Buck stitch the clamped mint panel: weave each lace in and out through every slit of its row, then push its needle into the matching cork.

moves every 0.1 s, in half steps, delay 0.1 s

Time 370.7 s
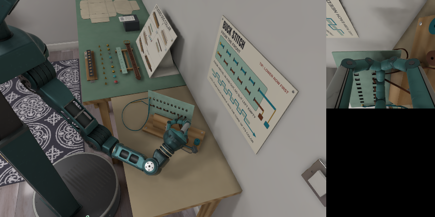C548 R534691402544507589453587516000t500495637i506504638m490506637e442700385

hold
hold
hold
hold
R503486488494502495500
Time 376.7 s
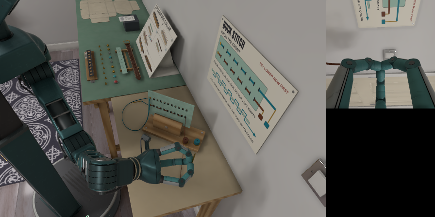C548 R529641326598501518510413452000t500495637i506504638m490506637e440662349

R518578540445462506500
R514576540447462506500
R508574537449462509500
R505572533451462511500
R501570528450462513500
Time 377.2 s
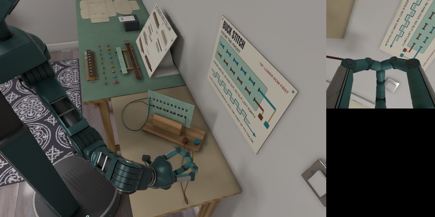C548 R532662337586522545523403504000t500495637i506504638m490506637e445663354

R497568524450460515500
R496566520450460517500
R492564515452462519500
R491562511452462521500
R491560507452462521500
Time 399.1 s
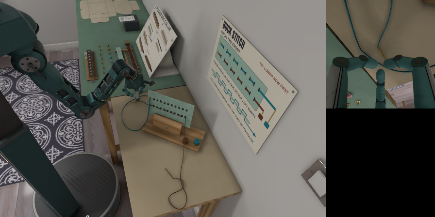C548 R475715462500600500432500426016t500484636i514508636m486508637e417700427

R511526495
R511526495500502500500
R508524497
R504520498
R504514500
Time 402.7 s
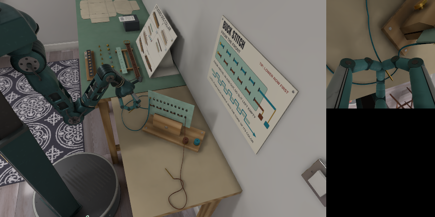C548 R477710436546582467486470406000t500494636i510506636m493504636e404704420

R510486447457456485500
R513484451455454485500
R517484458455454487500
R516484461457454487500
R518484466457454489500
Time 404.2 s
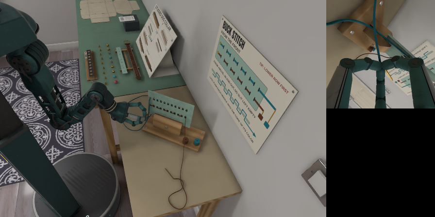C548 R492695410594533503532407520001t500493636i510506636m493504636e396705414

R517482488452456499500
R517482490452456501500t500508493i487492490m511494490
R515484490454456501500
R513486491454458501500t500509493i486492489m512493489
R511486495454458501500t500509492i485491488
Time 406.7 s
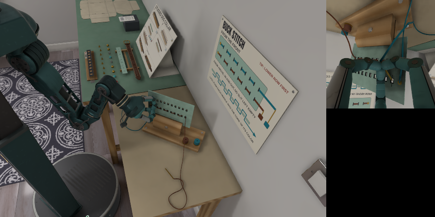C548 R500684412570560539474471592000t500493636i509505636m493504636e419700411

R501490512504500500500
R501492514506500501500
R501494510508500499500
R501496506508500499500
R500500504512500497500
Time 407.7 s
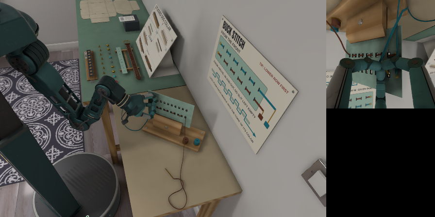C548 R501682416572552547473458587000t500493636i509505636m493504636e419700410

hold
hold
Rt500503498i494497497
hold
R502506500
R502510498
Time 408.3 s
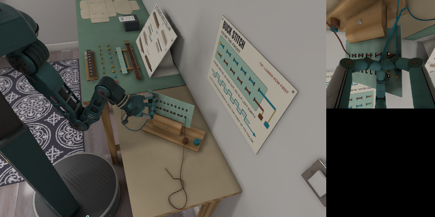C548 R501682416572551548473457586000t500493636i509505636m493504636e419700410

R503514494
R501520488i495497498
R502524484t500502499i496498498m502499498
R502524484502500502500t500501499
R501516490i497498499m503498499
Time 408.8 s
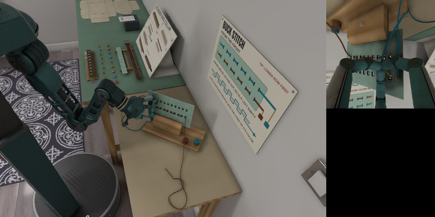C548 R501684415572551548472457586001t500494636i509505636m491505637e417700409

R500510496i498499500m502499499
hold
Rt500501500m502499499
hold
R502500500t500501499i497499498m503498498
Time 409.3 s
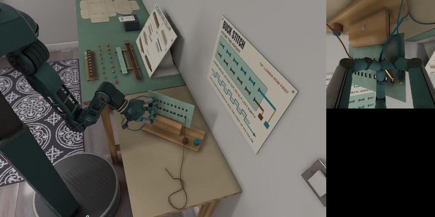C548 R501686414572551548473457586001t500493636i508505637m491505637e415701409

R498492502500494498500t500503498i495497497m506497497
R496482502501490494500
R498476504501486492500t500503498
R499474508503484492500i495497496m505497496
R499478510503484494500
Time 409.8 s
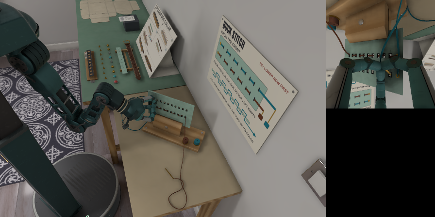C548 R500682415569548554464458583000t500493636i508505637m492505637e416701408

R501482510503486494500
R501486508503490494500
R501490508500492496500
R501492508500494496500
R501492508502494496500
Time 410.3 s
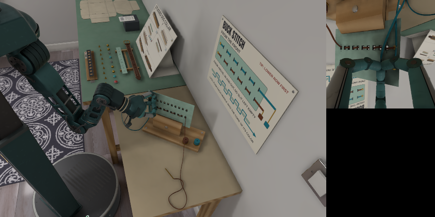C548 R500678417565544562454458578000t500493636i508505637m492505637e419700406

R501492506502494498500t500504497i494497496m506496496
R502490504500494498500t500505497i494496495m507496495
R502490504t500505496i493496494
R501490506m508496494
R501494506
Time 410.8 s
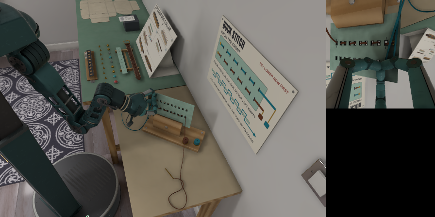C548 R501675419563542565450458576000t500493636i508505637m494504636e420699405

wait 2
Rt500502499i497498498m501499499
Rt500501499
Rm501500499
Rt500498499i499500498m498501499
Rt500494500i503502499m494503500
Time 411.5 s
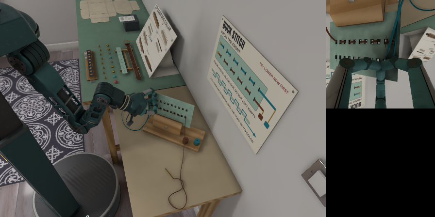C548 R501675419564542565450458576000t500492636i508505636m494504636e421699405

Rt500491500i506503500m492505501
Ri506503501m492505502
Rm492505503
hold
Rm495503503
hold
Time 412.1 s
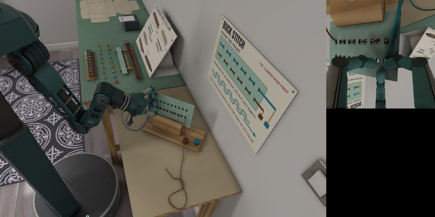C548 R501675419564542565450458576016t500483636i514508636m486508635e421699405

R496502496t500501500
R493504487
R490504481m499500501
R488500477m502499499
R481494472m503498499
R479486468500502500500
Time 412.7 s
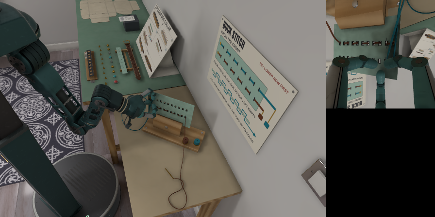C548 R499675415563542565450458576018t500484636i514508636m483510637e420699403

R499470476502512496500
R523456488507524495500
R543442494511536491500
R551430493517544488500
R551424491526548485500
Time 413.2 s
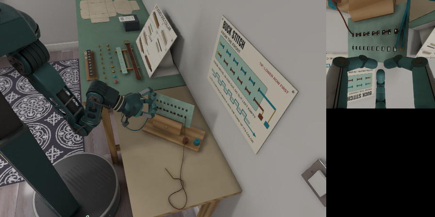C548 R501666409575536555461456581016t500484636i514508636m486508637e425697402

R549422491532550483500
R545428489536550482500
R543434489538550482500
R539444490540548482500
R535452490540546482500
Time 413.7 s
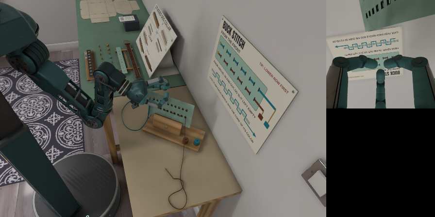C548 R515646406597512523490436576016t500484636i514508636m486508637e437690409

R533462489542546482500
R531468491542546482500
R527478495542546482500
R524486499540546482500
R522494504540546482500
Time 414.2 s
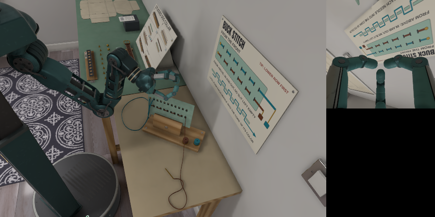C548 R524635402598495481504412548016t500484636i514508636m486508637e445685419

R521500510538548482500
R516510516536550482500
R514518522536550480500
R509528529535550478500
R502538536533550477500
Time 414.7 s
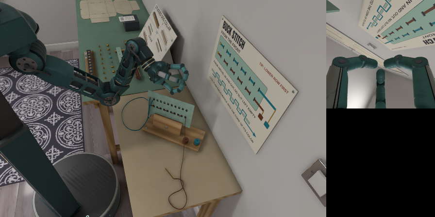C548 R528636404578493438501401513016t500484636i514508636m486508637e449679432

R497548544529552477500
R491558549527552475500
R484568555527552475500
R476576556525554474500
R466584555523554474500
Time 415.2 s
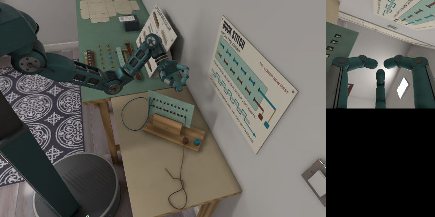C548 R526651415540500408479403491016t500484636i514508636m486508637e451672443

R456590554521556476500
R448590551518554478500
R443584544516552480500
R444570534512546483500
R451554527507540487500
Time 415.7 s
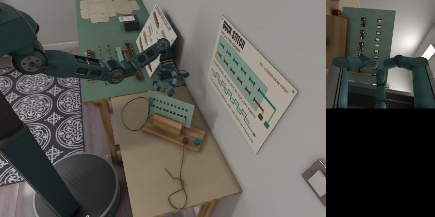C548 R513674429492512401454411493016t500484636i514508636m486508637e453663452

R464538520505528490500
R474524513505518492500
R487512507504510496500
R496504502
hold
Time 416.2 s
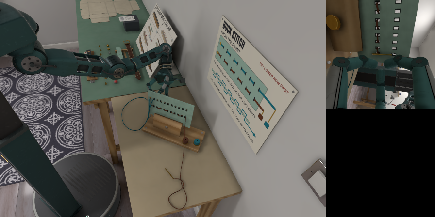C548 R503683434471518406447415500016t500484636i514508636m486508637e455660454

R500500498500500500500
hold
R499502492496500502500
R498504484491502505500
R497506474487502509500
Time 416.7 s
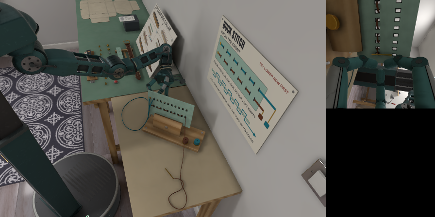C548 R503683433470516406447415502016t500484636i514508636m486508637e455660453

R498506466483502508500
R496508465483502508500
R497506470485502508500
R495504473491504505500
R494500477498508502500
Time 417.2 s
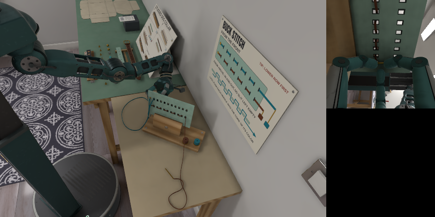C548 R502685424467501406454412515016t500484636i514508636m486508637e455661450

R494500481500510500500
R494500485500508500500
hold
R497500494500502500500t500499501
Rt500499502
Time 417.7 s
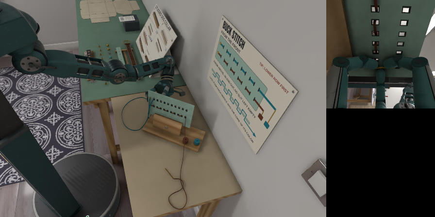C548 R501685421461500408455412518015t500484635i514508636m486508636e457662448

R496498496
Rt500501502i498499500m502499501
Rt500503501i496498500m504498500
Rt500503501i496498500m504498500
Rt500498501i496498500m504498500
Ri496498500m500500501
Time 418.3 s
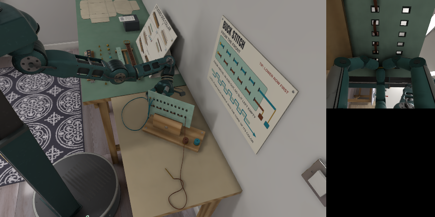C548 R501685421461501408455412518009t500487635i511506636m489506636e457661448

Ri496498500m499501500
Ri496498500
Ri496497500
Ri496498500
Ri496498500
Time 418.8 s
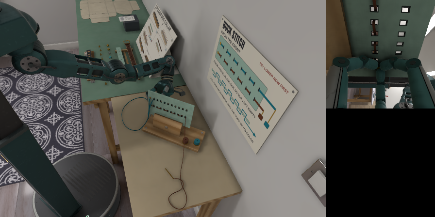C548 R501684421461501408455412518006t500485635i506503636m489506636e457661448

Ri496497500
Rt500500501i498499498m502499499
Rt500503499i496498496m505497497
hold
hold
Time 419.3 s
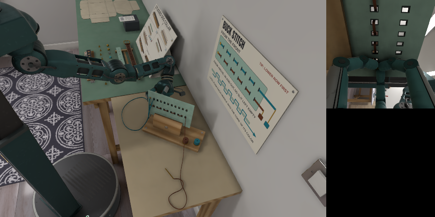C548 R501685421461501408455412518005t500486635i504502636m488507636e457661448

Rt500502500i495497496m506497497
Ri494497495m507496496
Rt500502499i493496495m508496496
Rt500503498i493496494m508495495
Ri492495494m509495495
Rt500503499i491495493m510494494
Rt500503499
Rt500504498i490494491m511493493
Ri489494491m512493493
Rt500505497i488493490m513493492
Rm514492491
Rt500506496i487492488m514492490
Ri486492488m515491490
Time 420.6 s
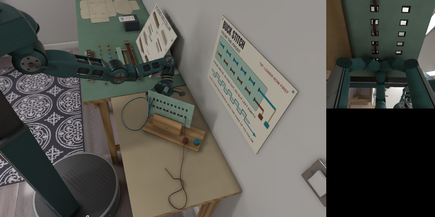C548 R501685421461500408455412518002t500490634i504502636m489507636e457661448

Rt500507496i485492487m516491489
Rt500507495i485491486m516491488
Rt500508494i484491485m517490487
Ri483490485m518490487
R498500496t500509494i483490484m518489486
R501498506500496500500
R504498515500492500500t500509493i483490484m518489486
R508496521500490500500t500509493
R508496521500492500500m518489485
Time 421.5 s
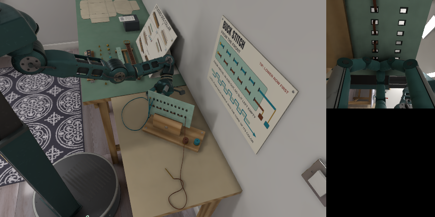C548 R502684423464500407455412517000t500491635i503502637m490506637e456661449

Ri482490483
R502500504500498500500
Rt500505495i487492488m514492489
Rt500501498i492495493m510494494
Rt500497501i497498498m505497498
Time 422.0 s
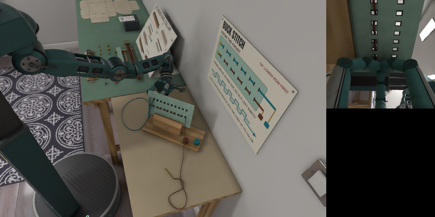C548 R503684425467500405454412515000t500490635i503502637m490506637e456660451

R503506506508500497500t500498500
R506512515517500494500i497498497
R509520525527500491500
R513526532536500488500t500505497i491495491m510494492
R518534542544498485500t500509493i485492485m516491486
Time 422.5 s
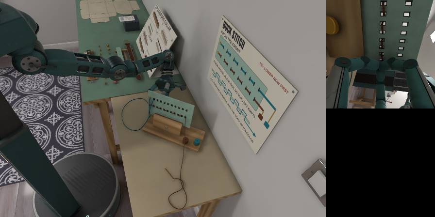C548 R504688429468516407450413502002t500488635i503502638m490506638e456659451

R521540548552498481500t500511493i483490483m519489484
R524544555556498480500t500506496i487493488m514492489
R526546557558500480500t500502498i492495493m509495493
R528546559558500482500t500498500i497498497m504497497
R528544559560498482500
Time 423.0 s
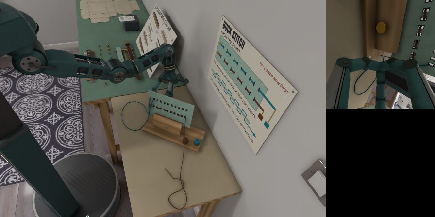C548 R511700444476563426437432463001t500490634i503502637m490506637e456661450

R528544559560498480500t500498501
R526542559558498480500i497498497
R522540559558498482500t500504497i491495492m510494492
R518538556558500482500t500510494i486492486m516491487
R513532548552500483500t500511493i483490483m519489484
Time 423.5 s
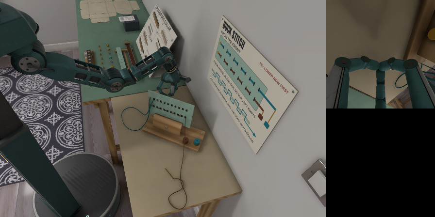C548 R518712461491595469429472435001t500489634i503502637m490506637e453670443

R508528539544500487500t500506496i487493488m514492488
R505526527531500491500t500501498i492495493m509495493
R502528516521500494500t500498501i497498498m504497497
R501528508511500495500t500498501
R500526502
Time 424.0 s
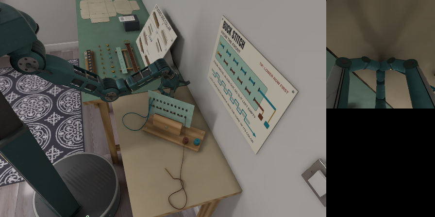C548 R520720470500600500428499431002t500489635i503502637m490506637e448678436

R498518500
Rt500502499i495497495m507496495
R500500500t500507495i489493489m513492489
Rt500511492i484491483m519489484
Rt500506496i488493488m514492489
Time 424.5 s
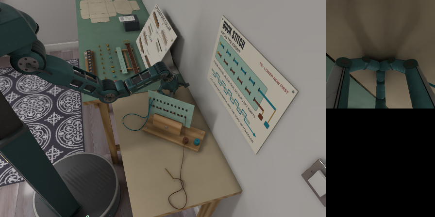C548 R520723470501600500428500431001t500490634i503502637m490506637e447680436

Rt500502499i493496494m509495494
Rt500498501i498499498m504497497
Rt500498501
hold
hold
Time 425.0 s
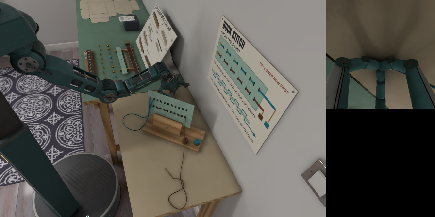C548 R520723470501600500428500431002t500488635i504502637m490506637e447680436

Rt500503498i493496494m508495494
Rt500505497i491495492m511493492
Rt500502498i496498494m508495494
Rt500497501i505503498m501499497
Rt500493502i512507500m497502499
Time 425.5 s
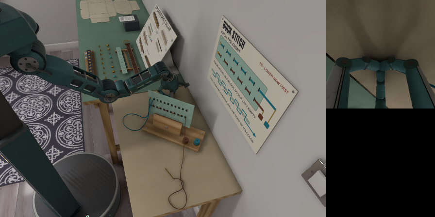C548 R520723470501600500428500431001t500489634i504502636m490506637e447680436

Ri512507501m496503500
Ri509505501
R500498500i503502501
R500488500500498500500
R498478498500494500500t500501500i499499500
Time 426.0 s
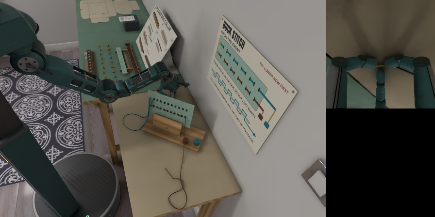C548 R520722470500600500428500431018t500483636i516509637m486508637e447680436

R498480498500482500500
R494488495500468502500
R493492493500454502500
R493492493500444500500
R493490493500438500500i499499500
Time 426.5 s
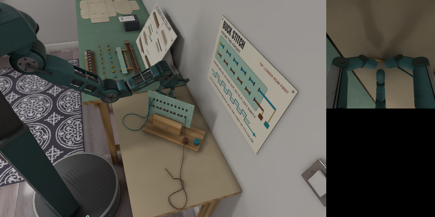C548 R519718469500600500450500413017t500484636i515509637m486508637e449678434

R491490491500438500500
R491490491500438500500
R491490491500442502500
R493490493500450502500
R494492495502458502500
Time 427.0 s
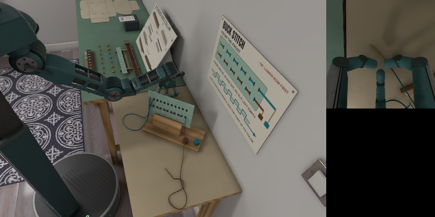C548 R516716467501600500503500400016t500484636i514508637m486508637e454673432

R496496498500470500500
R496498498500480500500
hold
hold
hold
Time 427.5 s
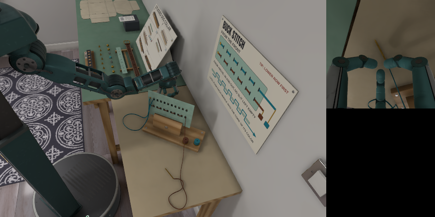C548 R515715466500600500524500403016t500484636i514508637m486508637e457670432

R506510505500504500500
R511522509500508500500
R511528509500510500500
R509526507500508500500
R506524505500506500500
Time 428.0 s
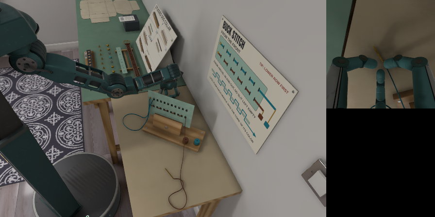C548 R517719468500600500518500402016t500484636i514508637m486508637e457669433

R502520500
R497512494
R495506487
R495504487
R497506492
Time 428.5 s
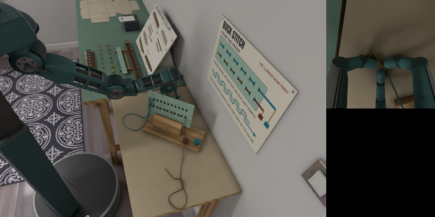C548 R517723467500600500516500401016t500484636i514508637m486508637e457670432

R498504496
hold
hold
Rt500504500i496498500m504498500
hold
Rt500504500i496498500
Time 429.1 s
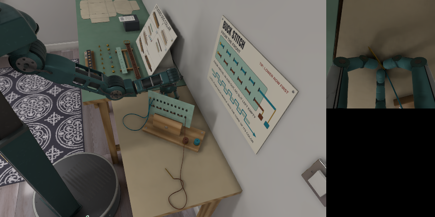C548 R517723466500600500516500401012t500486636i512507636m488507636e456671432

Rt500504500i496498500m504498500
Rt500504501i496498501m504498501
Rt500504501i499499501
Rt500505500i501500500m505497500
Rt500501499i498499499m501499499
